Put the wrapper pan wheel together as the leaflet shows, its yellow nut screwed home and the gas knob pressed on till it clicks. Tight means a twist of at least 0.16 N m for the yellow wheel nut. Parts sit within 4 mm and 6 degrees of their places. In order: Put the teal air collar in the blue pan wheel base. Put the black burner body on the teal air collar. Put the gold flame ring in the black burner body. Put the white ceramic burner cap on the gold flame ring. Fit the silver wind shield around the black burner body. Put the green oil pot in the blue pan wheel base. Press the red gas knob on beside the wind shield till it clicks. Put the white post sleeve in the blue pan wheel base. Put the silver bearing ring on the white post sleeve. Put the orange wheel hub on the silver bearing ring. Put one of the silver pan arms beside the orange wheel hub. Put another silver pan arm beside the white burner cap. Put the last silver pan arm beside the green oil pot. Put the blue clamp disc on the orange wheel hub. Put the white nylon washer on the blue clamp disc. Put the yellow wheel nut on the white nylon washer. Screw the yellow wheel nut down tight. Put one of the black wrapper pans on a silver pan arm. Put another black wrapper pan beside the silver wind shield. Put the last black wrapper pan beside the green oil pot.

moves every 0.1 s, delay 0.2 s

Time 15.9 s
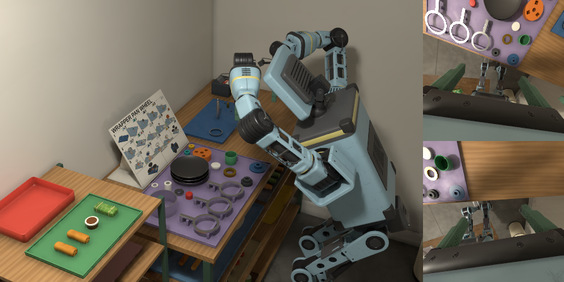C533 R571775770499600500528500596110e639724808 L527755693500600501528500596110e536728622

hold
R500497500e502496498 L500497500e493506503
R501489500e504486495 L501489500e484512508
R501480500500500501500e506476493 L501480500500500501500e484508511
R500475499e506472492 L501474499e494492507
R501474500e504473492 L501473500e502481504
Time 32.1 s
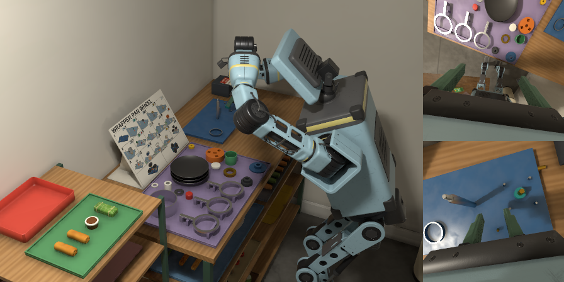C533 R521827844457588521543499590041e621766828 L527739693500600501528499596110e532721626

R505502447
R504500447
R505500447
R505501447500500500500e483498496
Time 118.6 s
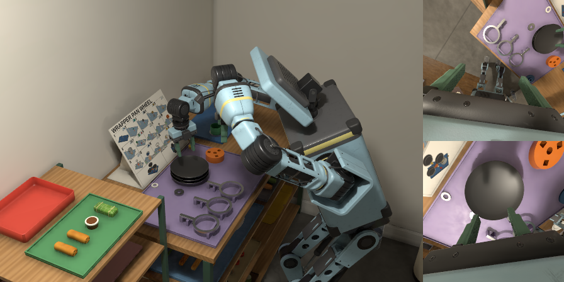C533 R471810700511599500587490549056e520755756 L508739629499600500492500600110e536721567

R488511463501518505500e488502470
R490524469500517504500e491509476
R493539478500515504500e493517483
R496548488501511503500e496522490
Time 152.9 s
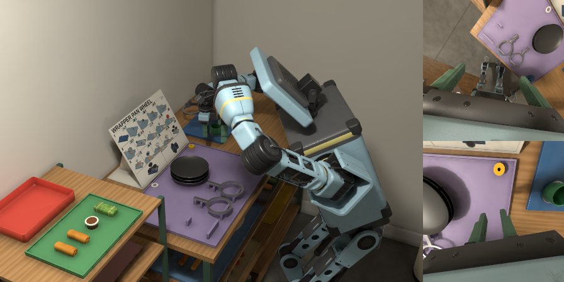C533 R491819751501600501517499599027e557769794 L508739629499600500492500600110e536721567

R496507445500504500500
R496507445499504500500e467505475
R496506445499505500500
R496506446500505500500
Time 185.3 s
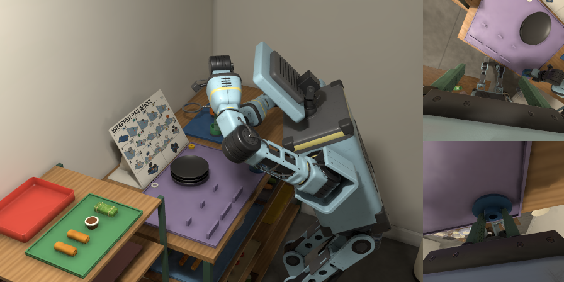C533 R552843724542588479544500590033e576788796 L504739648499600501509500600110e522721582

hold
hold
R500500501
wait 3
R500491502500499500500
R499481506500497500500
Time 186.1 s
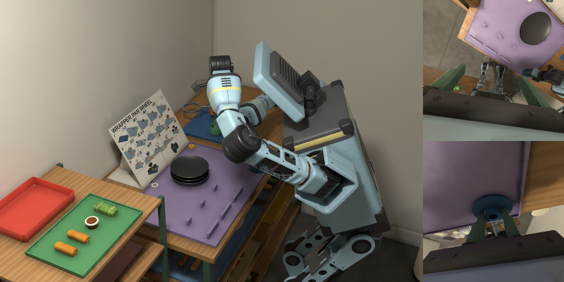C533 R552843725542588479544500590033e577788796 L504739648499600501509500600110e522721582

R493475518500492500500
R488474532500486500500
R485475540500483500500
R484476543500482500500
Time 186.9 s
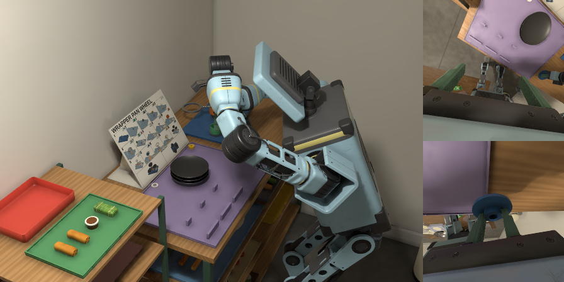C533 R544825746547588493513500599033e578779799 L504739648499600501509500600110e522721582

R487481535501485500500e499471502
R487482535501486500500e499469501
R486482535500486500500e501470501
R485482538500484500500e501472500
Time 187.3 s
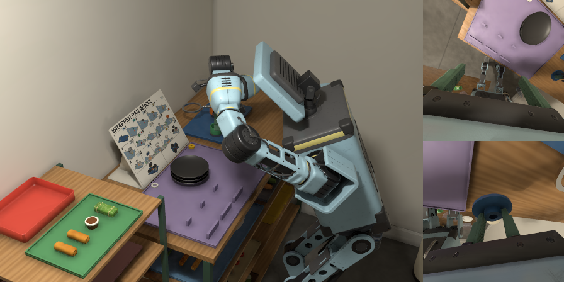C533 R537815765547588507486500599033e578769800 L504739648499600500509500600110e522721582

R483481542500482501500e500475499
R481481544500481501500e500478498 Le500500500
R481484545501481500500e500486498
R481490546501481500500e498492498
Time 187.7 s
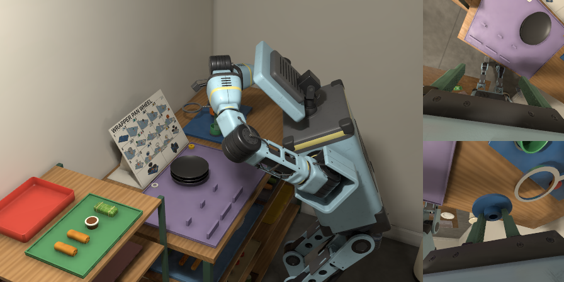C533 R530807782543588517462501593033e578757800 L504739648499600501509500600110e522720582

R480495547501481501500e497497499
R479498548501481501500e495497498
R479500548500481501500
R479502548500481500500
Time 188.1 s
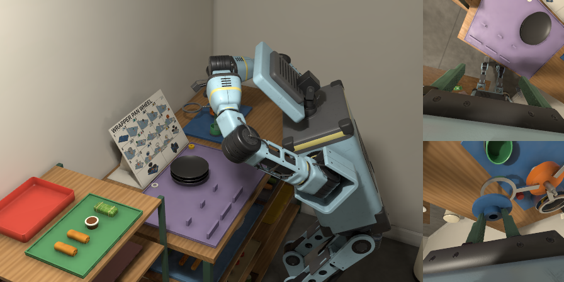C533 R521803802537588529438500578033e578753800 L504739648499600501509499600110e522721583

R479503548501482501500
R479505547501482501500
R479508544501482501500
R484510533501486501500
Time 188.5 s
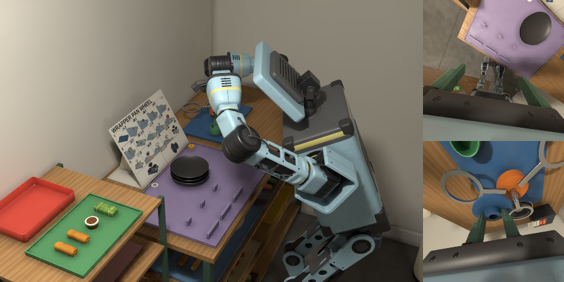C533 R513804821529588536421501562033e575753798 L504739648499600501509500600110e522721582

R490511521501491501500
R494508509
R497504502
R499501500500499500500
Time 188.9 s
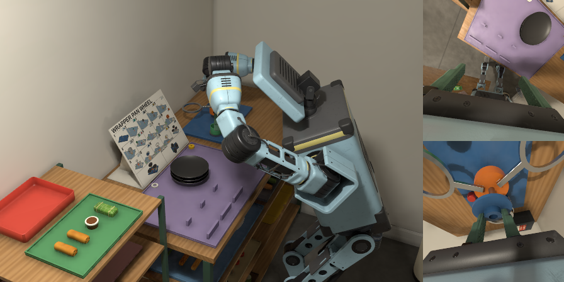C533 R507808836521588542410500544033e571754797 L504739648499600501509500600110e522721582

hold
hold
R499505499
R499509500e498499500
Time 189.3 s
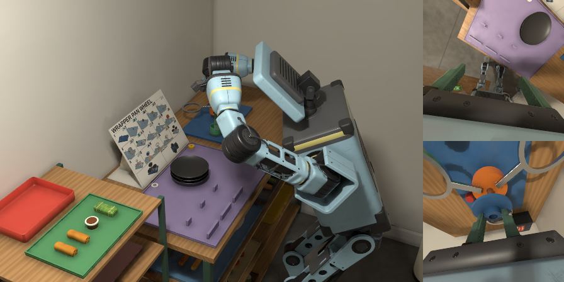C533 R506808836520588543410500543033e571755797 L504739648499600501509500600110e522721582

R499511500
R500510500
R500511500
R501511500
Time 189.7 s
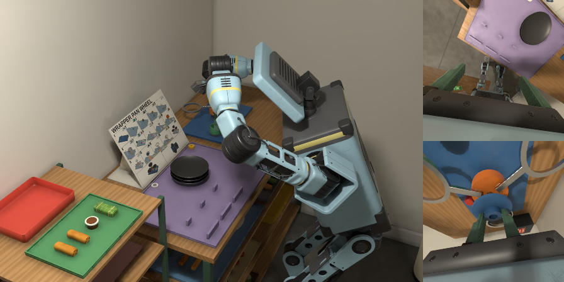C533 R506812836520588543410500543033e570755797 L504740648500600500509500600110e522721583

R500512500
R500513500
R500512500
R500509500
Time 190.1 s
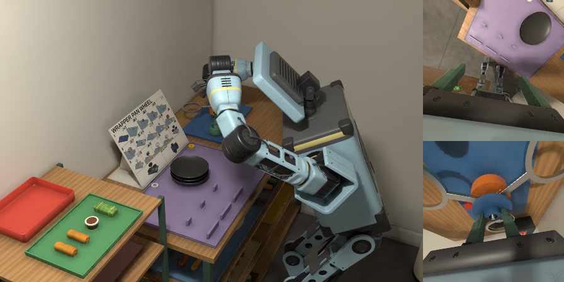C533 R506818836520588542410500543033e570757797 L504739648499600501509500600110e522721583

hold
R500501500
hold
hold
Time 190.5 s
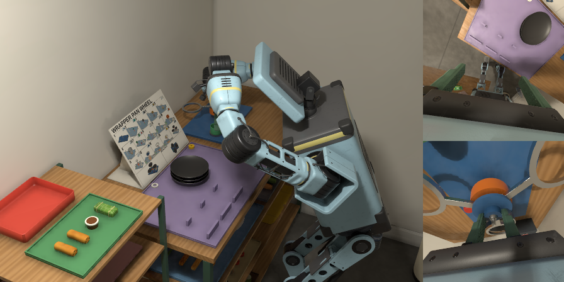C533 R506820836520588543410500543033e569758797 L504739648499600501509499600110e522721583

hold
R500502500500500500512
hold
hold
hold
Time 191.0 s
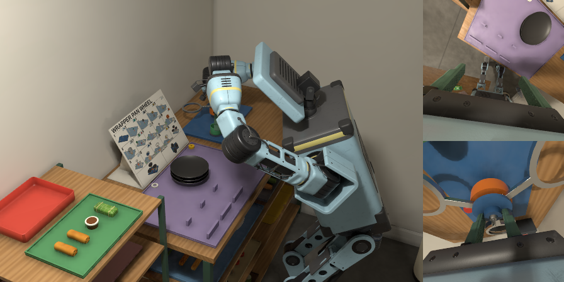C533 R506821836520588543410500543043e569758797 L504739648499600501509499600110e522721583

R500494500
R500485500
R495480494499502502500
R487481483498506504500
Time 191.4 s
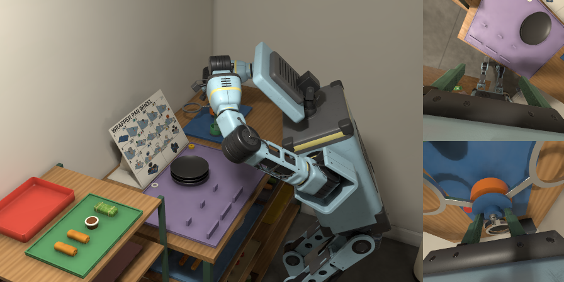C533 R506819836520588543410500543045e570758797 L504739648500600501509500600110e522721583

R478488471498509506500
R471499462497512508500e478494489
R468507457497513509500
R466508457497514509500
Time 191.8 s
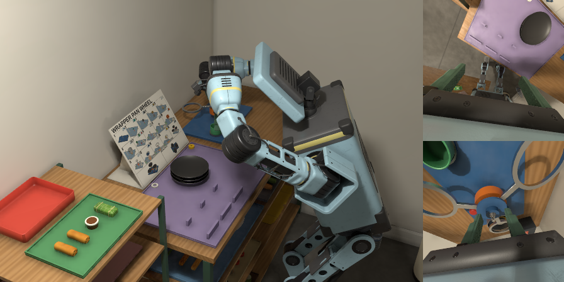C533 R501813830518590539413496550045e567756795 L504739648499600501509500600110e522721583

R467510457496514509500
R467508456496513510500
R468508456497513510500
R468509456497514510500e478502483
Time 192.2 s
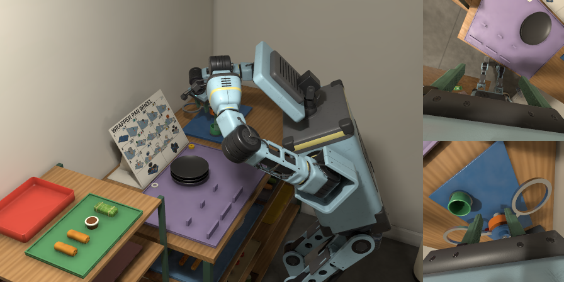C533 R485817808512595530429487569045e557756789 L504739648499600500509500600110e522721582

R469509455497514510500e480502483
R471508454496513510500e482502484
R473508453496513510500
R474507453497514510500
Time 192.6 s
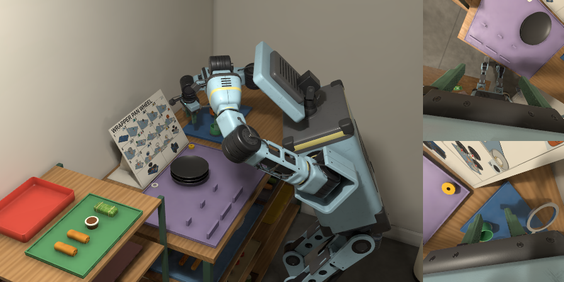C533 R473820791504597525445481581045e547757782 L504739648499600500509500600110e522721582

R475509452497514510500
R475509452496513510500
R476508451496513510500e484503480
R477508452497514510500e483502477
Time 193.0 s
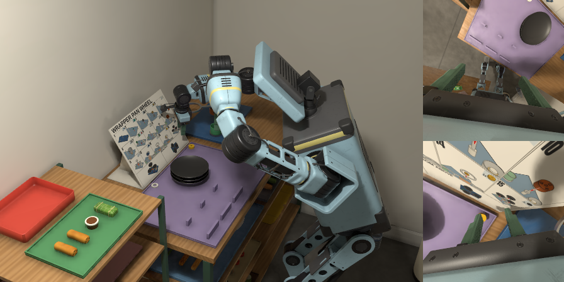C533 R461824767493598520468479593045e540759774 L504739648499600501509500600110e522721582

R477507451497514510500e484505476
R479508451496513509500e484506475
R482509450496513509500e486505475
R483507450497514510500e488504474
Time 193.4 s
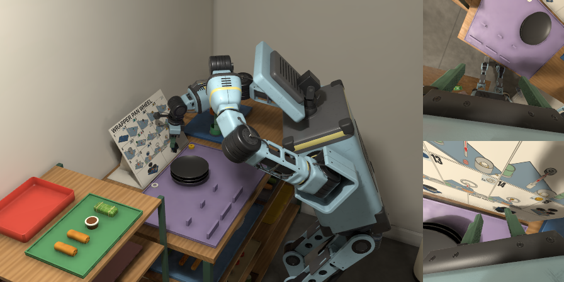C533 R451828746482597517491481598045e533761764 L504739648499600500509500600110e522721582

R484507449497514510500e488504471
R485508449497513510500
R485508449497513510500
R486507450497514510500
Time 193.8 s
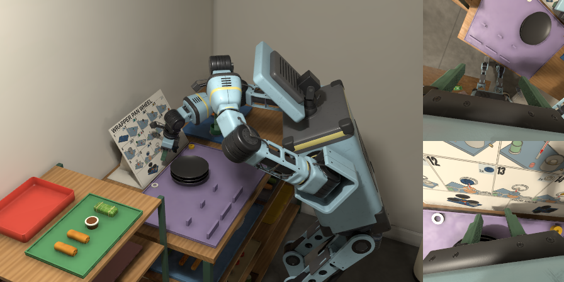C533 R444831723472595517514487598045e527763752 L504739648499600500509500600110e522721582

R486507450497514510500
R487509452497513510500
R489511460497510508500e496509461
R493513474498506505500
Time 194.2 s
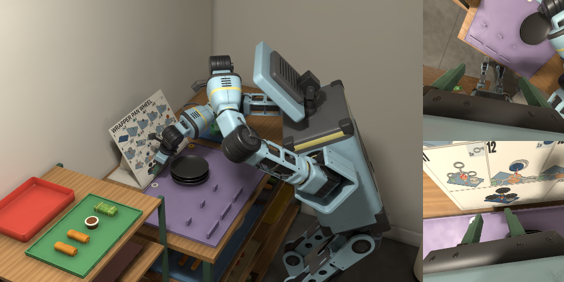C533 R438834701462591519535495594045e522768735 L504739648499600500509500600110e522721582

R496510487499503503500
R499505496
hold
hold
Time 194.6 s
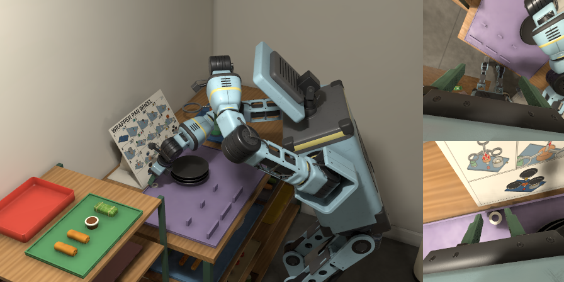C533 R435839691458588520543500590045e521772722 L504739648500600501509500600110e522721582

hold
R501505500
R502510500
R502513500
R501511500
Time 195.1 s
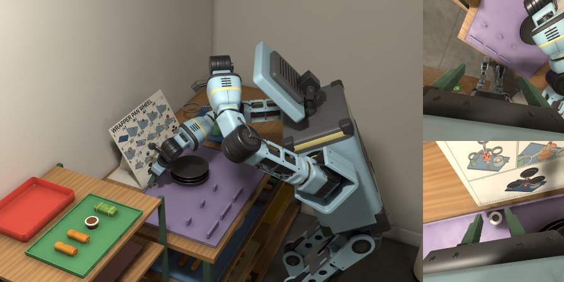C533 R435839691458588520543500590045e521772722 L504739648499600501509500600110e522721582

R501507499
hold
hold
R500500501500500500460
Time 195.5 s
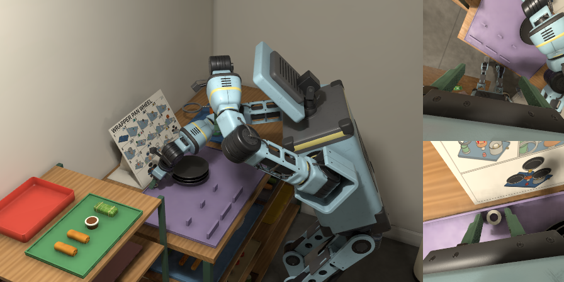C533 R436844691458588520543500590045e521775721 L504739648500600501509500600110e522721582

R500500501500500500460
R500500500500500500460
R500499500500500500471
R499500500
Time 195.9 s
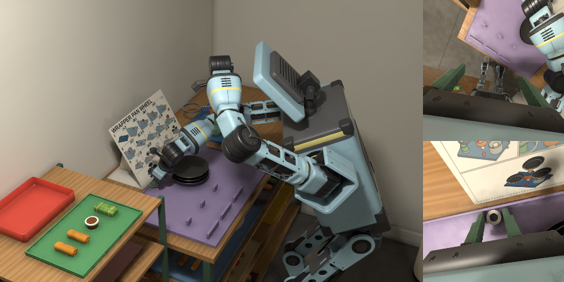C533 R436844691458588520543500590029e521775722 L504739648499600501509500600110e522721582

hold
hold
hold
R500491503
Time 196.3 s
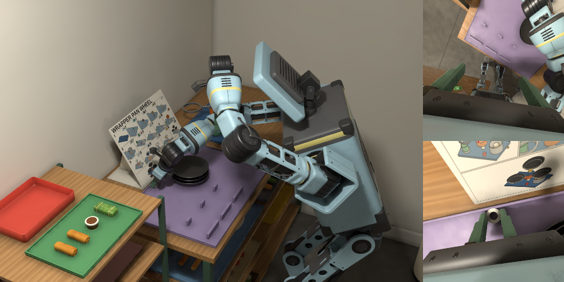C533 R436844691458588520543500590027e521775721 L504739648499600501509500600110e522721582

R501482508
R505481523
R510486538e504482544
R513488548
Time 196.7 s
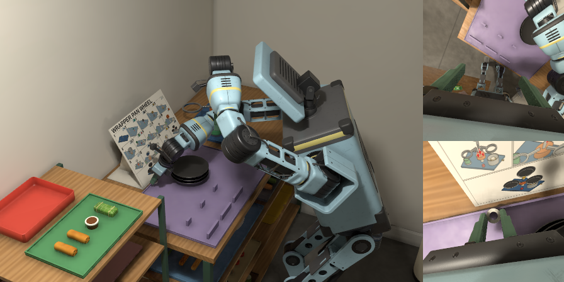C533 R436839694458588520543500590027e521772724 L504739648499600501509499600110e522721582

R513489549
R513491550
R513491550e517488543
R513490550
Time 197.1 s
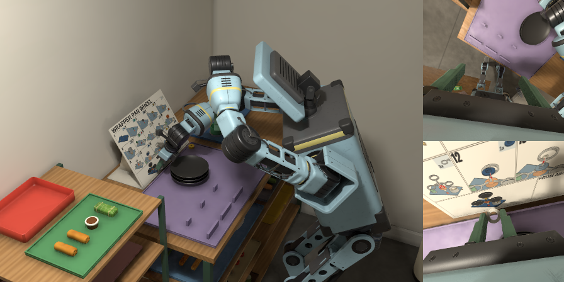C533 R441835711457588520543500590027e524766745 L504739648499600501509499600110e522721582

R514490549
R515490550
R516490549e525491535
R518490548
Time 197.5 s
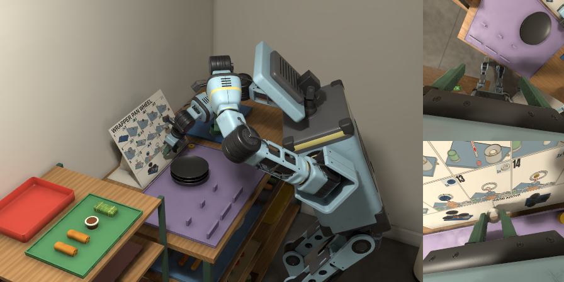C533 R447830736457588520543500590027e532762764 L504739648499600501509499600110e522721582

R519490547
R521490547
R522490547e531496528
R523490546e533495526
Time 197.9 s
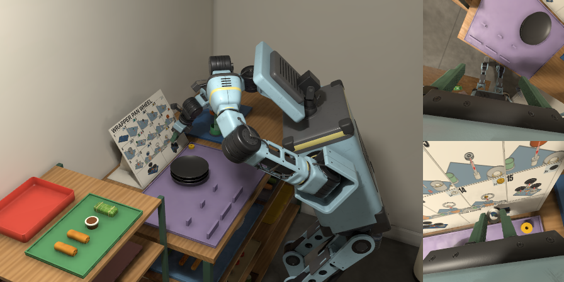C533 R454826755458588520543500590027e544759779 L504739648500600501509499600110e522721582

R523490546e532497523
R523490545e533499521
R523490545e533501519
R525491544e533501517
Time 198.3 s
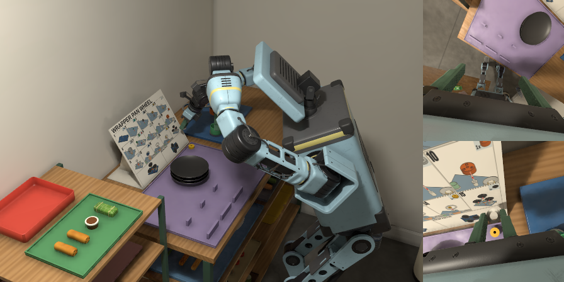C533 R465821778458588520543500590027e558758791 L504739648499600501509499600110e522721582

R527490544e536502516
R529490543e536502514
R530490542e536502512
R530490541
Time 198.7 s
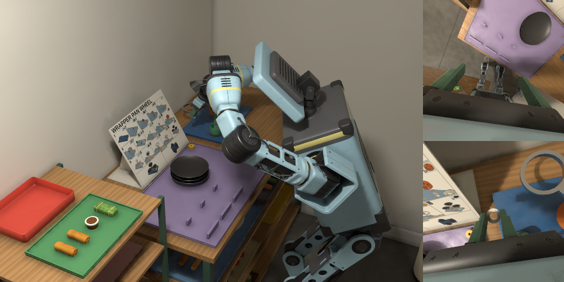C533 R474817795458588520543500590027e573758798 L504739648500600501509499600110e522721582

R530491541
R531490541
R531490540
R531491539
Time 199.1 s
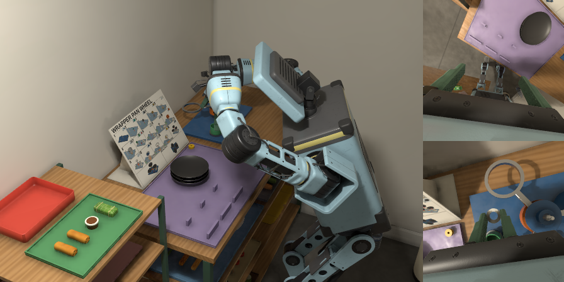C533 R489812816458588520543500590027e588760803 L504739648500600501509499600110e522721582

R529493537
R522498528
R514504518
R506504509500500500500
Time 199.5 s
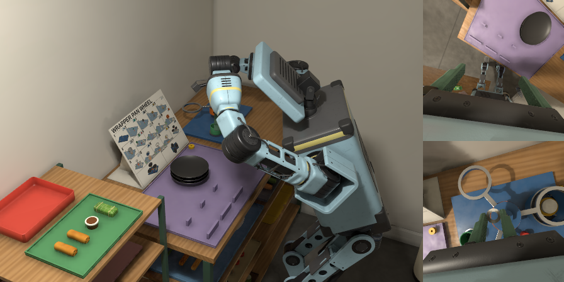C533 R502808832458588520543500590027e600763805 L504739648499600501509499600110e522721582

hold
hold
R502502499
R504503499
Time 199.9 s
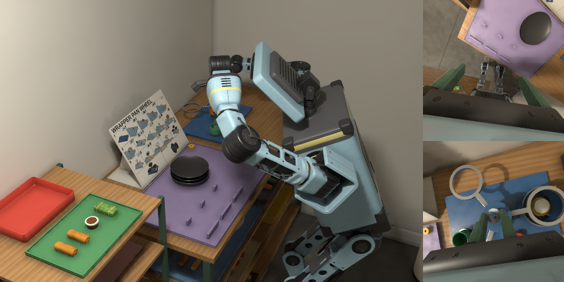C533 R504810836458588520543500590027e602764805 L504739648500600501509500600110e522721582

R503503499
R501501500
hold
hold
